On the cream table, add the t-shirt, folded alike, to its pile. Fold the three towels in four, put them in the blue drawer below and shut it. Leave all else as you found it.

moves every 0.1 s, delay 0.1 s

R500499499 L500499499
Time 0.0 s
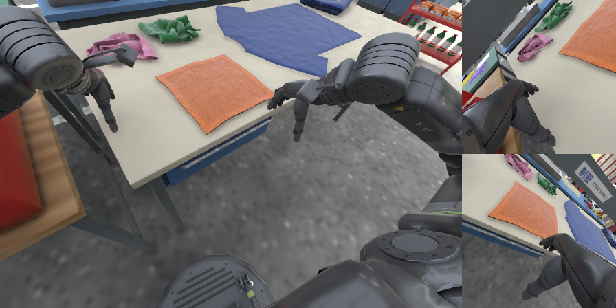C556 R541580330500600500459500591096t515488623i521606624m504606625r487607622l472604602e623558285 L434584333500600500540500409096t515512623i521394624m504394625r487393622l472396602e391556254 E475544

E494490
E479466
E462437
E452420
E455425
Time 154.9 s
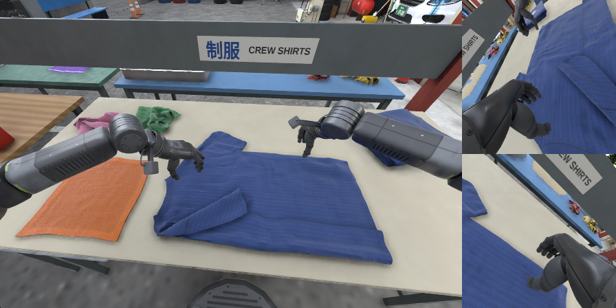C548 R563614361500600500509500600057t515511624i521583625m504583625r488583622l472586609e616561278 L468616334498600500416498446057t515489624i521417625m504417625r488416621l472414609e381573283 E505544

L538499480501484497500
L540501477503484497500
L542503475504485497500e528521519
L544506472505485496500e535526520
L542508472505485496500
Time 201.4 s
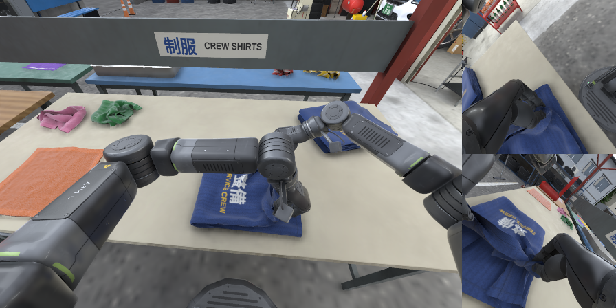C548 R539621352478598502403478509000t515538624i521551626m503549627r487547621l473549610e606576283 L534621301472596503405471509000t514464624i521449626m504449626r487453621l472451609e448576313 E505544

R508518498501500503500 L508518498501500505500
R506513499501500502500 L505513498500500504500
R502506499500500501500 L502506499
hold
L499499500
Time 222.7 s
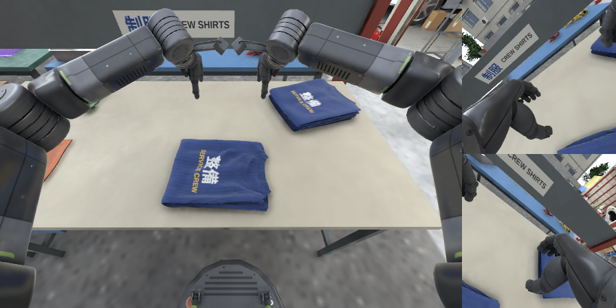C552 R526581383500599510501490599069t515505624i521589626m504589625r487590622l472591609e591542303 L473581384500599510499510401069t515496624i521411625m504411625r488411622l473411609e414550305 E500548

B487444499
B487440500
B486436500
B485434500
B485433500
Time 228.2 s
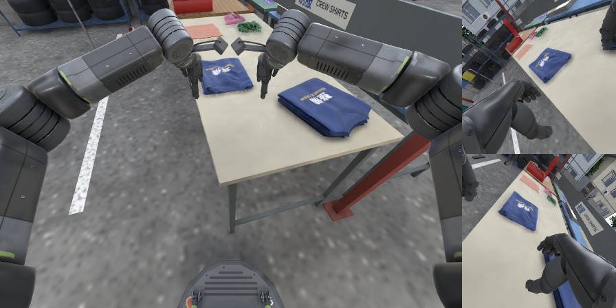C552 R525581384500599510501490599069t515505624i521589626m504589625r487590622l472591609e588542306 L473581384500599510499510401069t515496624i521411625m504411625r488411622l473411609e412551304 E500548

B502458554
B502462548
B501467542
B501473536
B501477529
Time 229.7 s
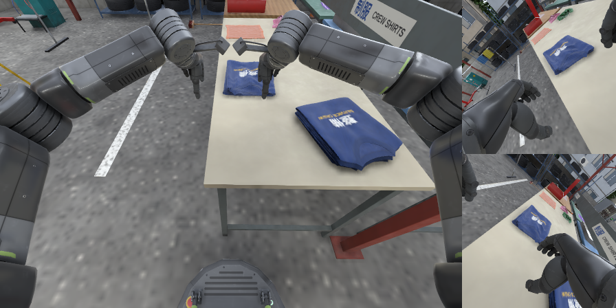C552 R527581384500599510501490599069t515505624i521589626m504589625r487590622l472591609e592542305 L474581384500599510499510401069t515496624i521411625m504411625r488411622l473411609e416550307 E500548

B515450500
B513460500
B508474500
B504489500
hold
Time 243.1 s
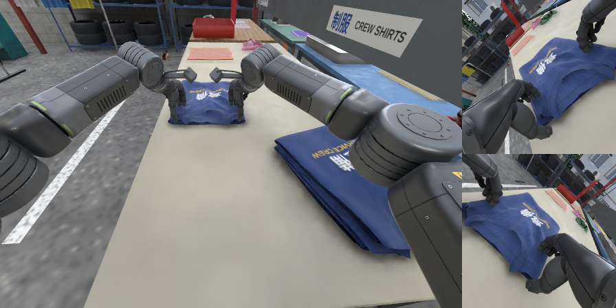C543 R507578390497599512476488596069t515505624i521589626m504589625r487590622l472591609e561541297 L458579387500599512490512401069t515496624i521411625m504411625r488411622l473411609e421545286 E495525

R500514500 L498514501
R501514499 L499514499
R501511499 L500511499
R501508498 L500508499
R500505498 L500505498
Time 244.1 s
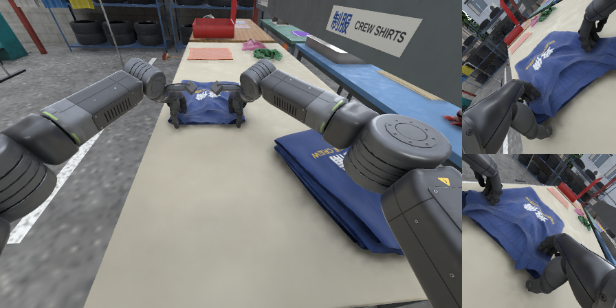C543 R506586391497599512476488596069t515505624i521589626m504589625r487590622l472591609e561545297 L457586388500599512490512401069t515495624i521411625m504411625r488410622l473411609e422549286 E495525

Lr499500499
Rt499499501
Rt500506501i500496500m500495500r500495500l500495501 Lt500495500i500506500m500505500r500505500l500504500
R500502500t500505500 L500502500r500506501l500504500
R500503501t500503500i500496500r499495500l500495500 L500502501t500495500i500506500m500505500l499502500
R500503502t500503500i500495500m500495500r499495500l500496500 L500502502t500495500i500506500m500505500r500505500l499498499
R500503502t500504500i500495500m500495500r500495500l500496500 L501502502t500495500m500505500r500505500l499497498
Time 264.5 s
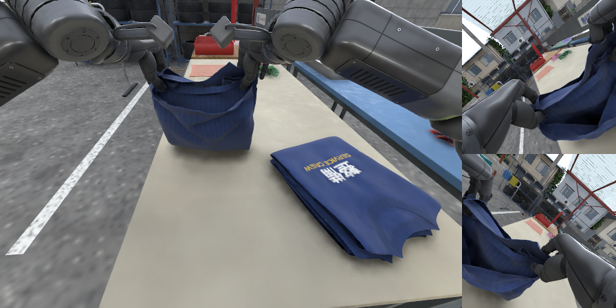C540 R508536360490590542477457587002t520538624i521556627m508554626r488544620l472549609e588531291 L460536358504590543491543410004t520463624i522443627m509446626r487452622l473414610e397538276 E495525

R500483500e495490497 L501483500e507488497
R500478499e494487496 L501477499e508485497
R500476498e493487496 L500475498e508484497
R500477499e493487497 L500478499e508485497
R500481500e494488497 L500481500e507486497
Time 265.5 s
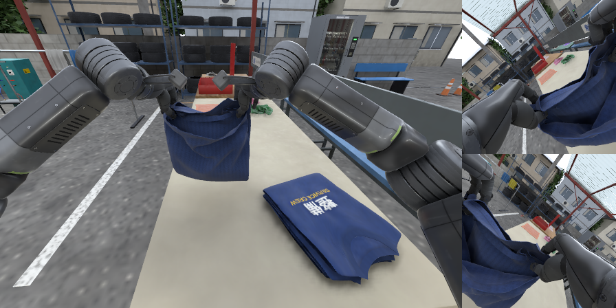C532 R507545378490590542477457587002t520538624i521556627m508554626r488544620l472549609e581546304 L458545375504590543491543410004t520463624i522443627m509446626r487452622l473414610e402552289 E495525

R500480501e491490498 L500481500500500500500e510487499
R500483501e491492498 L500483500e510489499
R500487500499500500500e491496498 L500487500499500500500e510493500
Re491504500 L500493500e508501501
R500499499 L500499500e506505502
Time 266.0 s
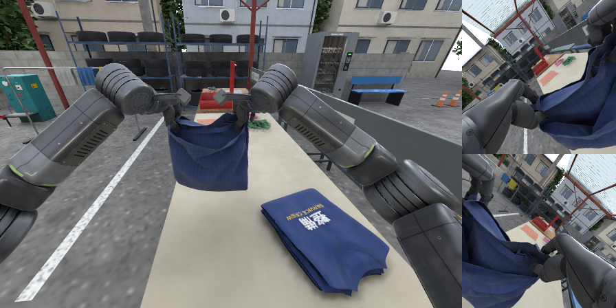C529 R506550385490591541477458588002t520538624i521556627m508554626r488544620l472549609e576557309 L458550382504591542491542410004t520463624i522443627m509446626r487452622l473414610e406560295 E495525

Le505504503
hold
hold
hold
hold
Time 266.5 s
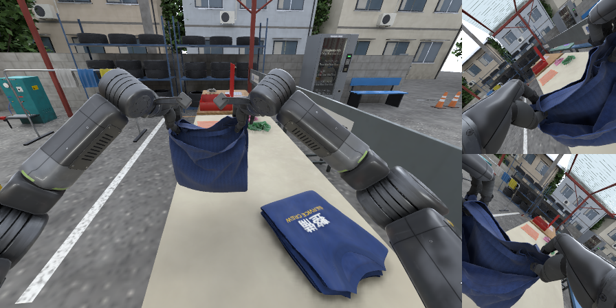C529 R506550385490591541477458588002t520538624i521556627m508554626r488544620l472549609e576557309 L458550382504591542491542410004t520463624i522443627m509446626r487452622l473414610e407562295 E495525

hold
hold
hold
hold
hold
hold
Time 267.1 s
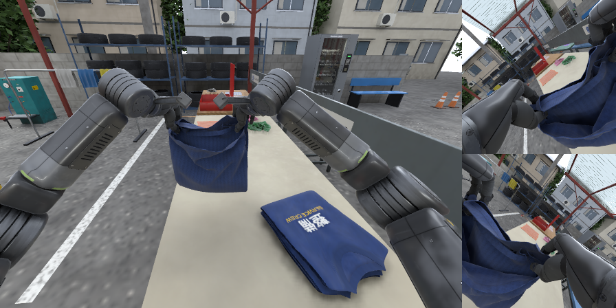C529 R506550385490591541477458588002t520538624i521556627m508554626r488544620l472549609e576557309 L458550382504591542491542410004t520463624i522443627m509446626r487452622l473414610e407562295 E495525

hold
B500497500
B500488500
B500475500
B500468500
B500472499
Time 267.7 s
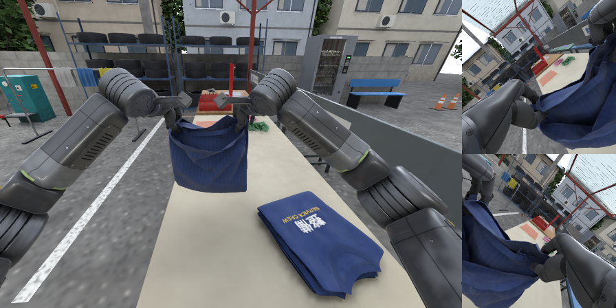C529 R507550385490591541477458588002t521538624i521556627m508554626r488544620l472549609e578558309 L459550382504591542491542410004t520463624i522443627m509446626r487452622l473414610e409562296 E495525

B500486499
hold
hold
hold
hold
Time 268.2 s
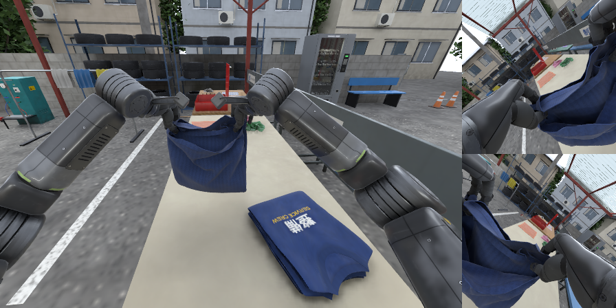C529 R505550385490591541476458588002t521538624i521556627m508554626r488544620l472549609e577557310 L457550382504591542492542410004t520463624i522443627m509446626r487452622l473414610e408562295 E495525

hold
hold
hold
hold
hold
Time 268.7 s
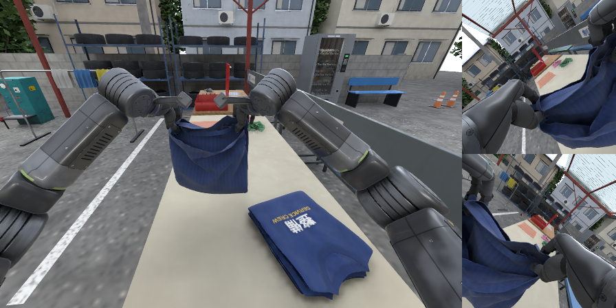C529 R506550385490591541477458588002t521538624i521556627m508554626r488544620l472549609e575557309 L458550382504591542491542410004t520463624i522443627m509446626r487452622l473414610e407562295 E495525

hold
hold
hold
hold
hold
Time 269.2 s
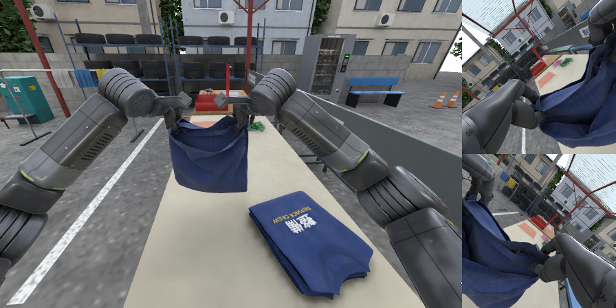C529 R506550385490591541477458588002t521538624i521556627m508554626r488544620l472549609e576557309 L458550382504591542491542410004t520463624i522443627m509446626r487452622l473414610e407562295 E495525

hold
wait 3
R505499500 L506499499
R511499501 L512499499
R519500503 L519499499
R523500504 L524499499500501500500
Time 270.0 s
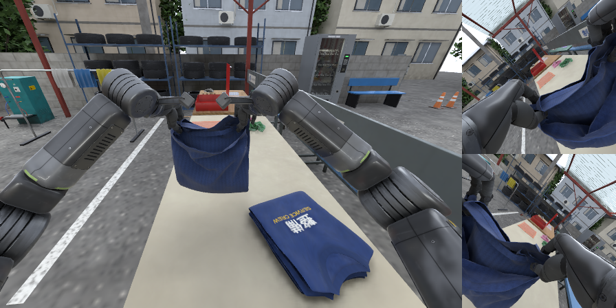C529 R509550385490591541477458588002t521538624i521556627m508554626r488544620l472549609e579558309 L461550383504591542491542410004t520463624i522443627m509446626r487452622l473414610e410561296 E495525

R525500505 L526500499
R525500505500501500500 L526500499
R525500505 L525500499
R524500505 L525500499501501500500
R524500505 L525500499
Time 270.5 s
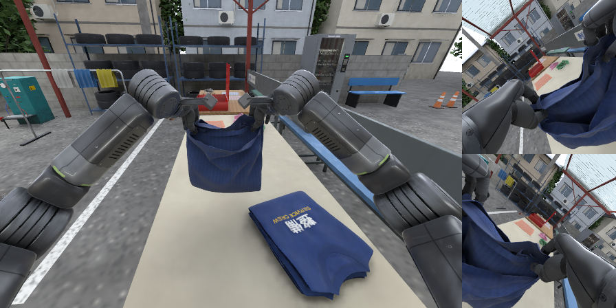C529 R522551389490591541478458588002t520538624i521556627m508554626r488544620l472549609e585560306 L474551383504591542490542410004t520463624i522443627m509446626r487452622l473414610e418561300 E495525

R524500505 L526500499500501500500
R524499505 L525500499
R524500505500501500500 L525499498500501500500
R523500505e512500494 L525500498e516495503
R523500505 L525500499501501499500
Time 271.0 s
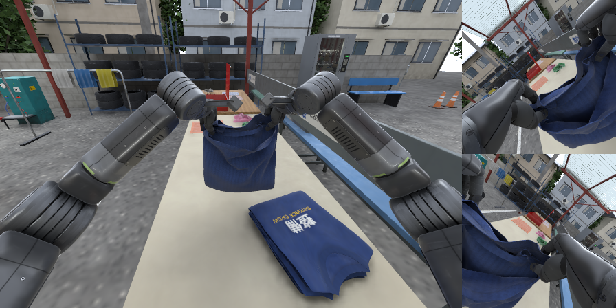C529 R533552391490591541478458588002t520538624i521556627m508554626r488544620l472549609e590561304 L486552383505591541489542410004t520463624i522443627m509446626r487452622l473414610e426560302 E495525

R524499505 L525500499
R524500504 L524500499
R523500504501501500500 L525500499500501500500
R523499505 L524500499
R523499505 L524499499
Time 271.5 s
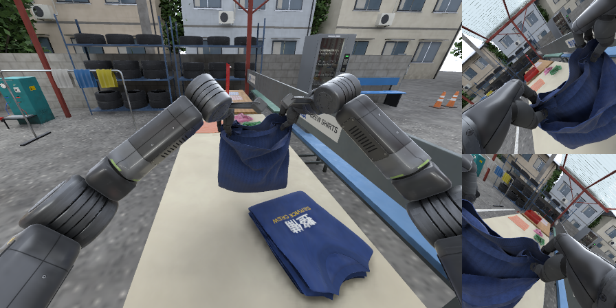C529 R547553395491591541479458588002t520538624i521556627m508554626r488544620l472549609e597562300 L501553383506591542487542410004t520463624i522443627m509446626r487452622l473414610e437557303 E495525

R524499505 L524499499501501500500
R524500505 L524500498e517491500
R523500505500501500500 L524501498e514484499
R523500504 L524500499e516483498
R523499504 L524499499500501499500e519484498
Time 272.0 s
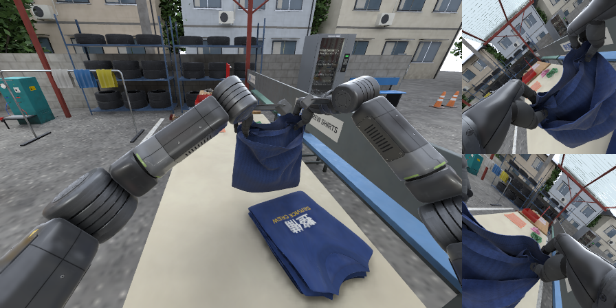C529 R560553398491591541480458588002t520538624i521556627m508554626r488544620l472549609e600562298 L514553383506591542486542410003t520463624i522443627m509446626r487452622l473414610e446552303 E495525

R524499505 L525499499e521485497
R522499505 L523499499e519485496
R518500504 L519500498500501500500e519489497
R513499502 L513499498e514492497
R506498500 L506498499
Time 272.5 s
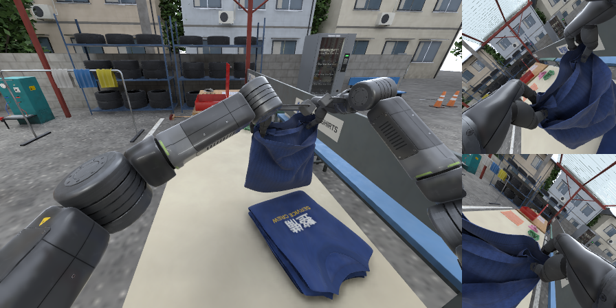C529 R571554401491591541480458588002t520538624i521556627m508554626r488544620l472549609e601561297 L526554383507591541485542410003t520463624i522443627m509446626r487452622l473414610e454545301 E495525

hold
hold
hold
L499499498
hold
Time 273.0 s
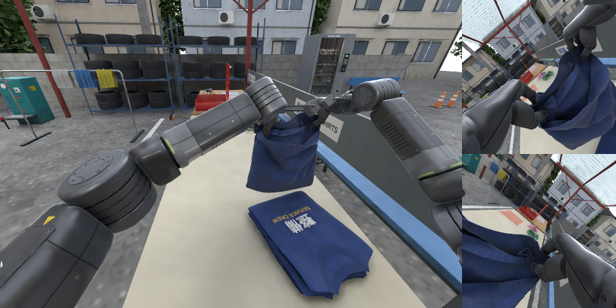C529 R572554401491591541480458588002t520538624i521556627m508554626r488544620l472549609e602561297 L527554383507591541485542410003t520463624i522443627m509446626r487452622l473414610e455545301 E495525

hold
L499499497
R498498498
hold
hold
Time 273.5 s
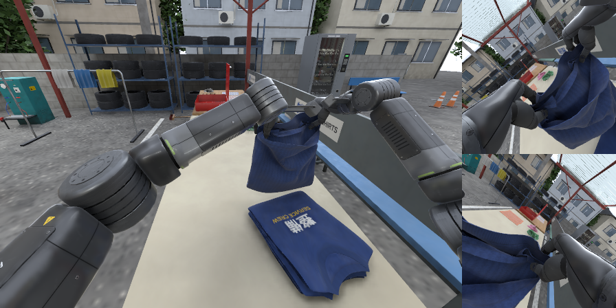C529 R572554401491591541480458588002t520538624i521556627m508554626r488544620l472549609e602561297 L527554383507591541485542410003t520463624i522443627m509446626r487452622l473414610e455545301 E495525

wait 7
R499499499501499500500 L498500499501498500500
R499501499501497501500 L499501499502496500500e503495498
R500503499501494501500 L499503498502495500500
R500504499502492501500 L499503498502493500500e507495498
R499505499503491501500 L499506499502492500500
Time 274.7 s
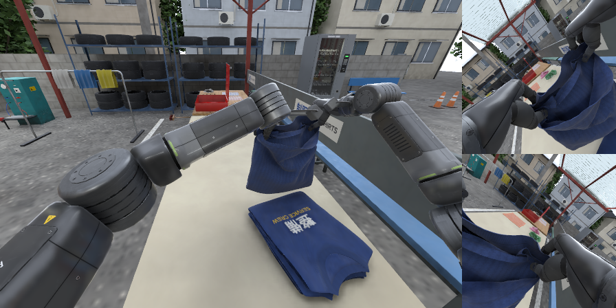C529 R572556401486590542474456586002t521538624i521556627m508554626r488544620l472549609e602563296 L527556383504590544492544411003t520463624i522443627m509446626r487452622l473414610e456543301 E495525

R499505500503492501500 L499505499503492500500e510496498
R500504500503492501500 L499504499503492500500e511494497
R499505499502491501500 L499504499503491500500e511495495
R499504498502491501500 L499505499503491500500
R499505499503492501500 L499506499502492500500
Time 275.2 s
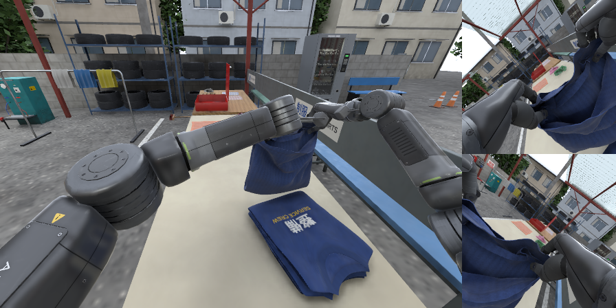C529 R572558402479588543463452580002t521538624i521556627m508553626r489544620l472549609e602566296 L527559383497588548504548412004t519463624i522443627m509446626r487452622l473414610e459542300 E495525

R499505500502493500500 L499504499502494500500
R499502500502495500500 L499502499502495500500
hold
L498499498
R499498498500500500500
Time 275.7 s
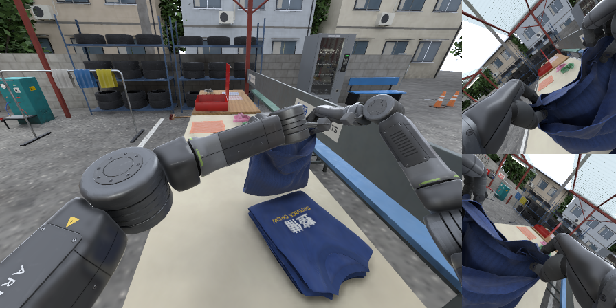C529 R572561402475586543456450575002t521538624i521556627m508553626r489544619l472549609e601567296 L527561384493586550511550414004t519463624i522443627m509446626r487452622l473414610e463543299 E495525

R499498498
hold
hold
hold
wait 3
Re496503503
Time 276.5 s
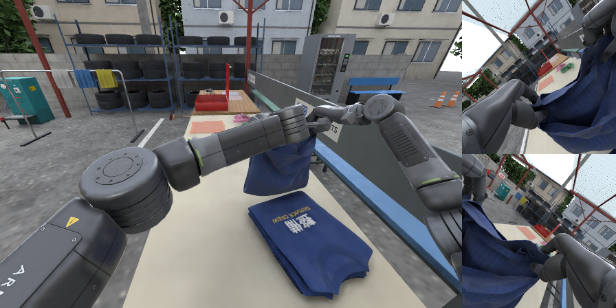C529 R572561402475587543456450575002t521538624i521556627m508553626r489544619l472549609e601567296 L527561384493587550511550414004t519463624i522443627m509446626r487452622l473414610e463543299 E495525

Re491509505
Re486512508
Re484513508
Re484511508
Re483510508
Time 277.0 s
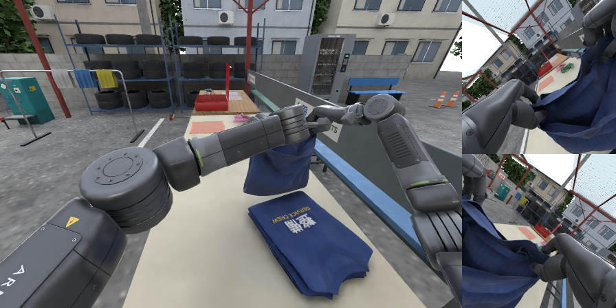C529 R572561402474587543456450575002t521538624i521556627m508553626r489544619l472549609e595573299 L527561384493587550511550414004t519463624i522443627m509446626r487452622l473414610e463543299 E495525

Re482508508
Re481507509
hold
Re492502504
hold
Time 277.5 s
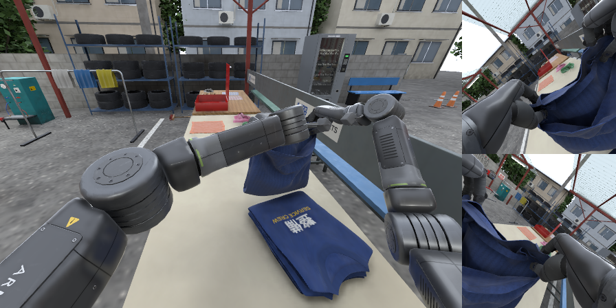C529 R572561402475587543456450575002t521538624i521556627m508553626r489544619l472549609e589576302 L527561384493587550511550414004t519463624i522443627m509446626r487452622l473414610e464543299 E495525

hold
hold
hold
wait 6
R499501496 L499502496
R500505494500501500500 L500505494
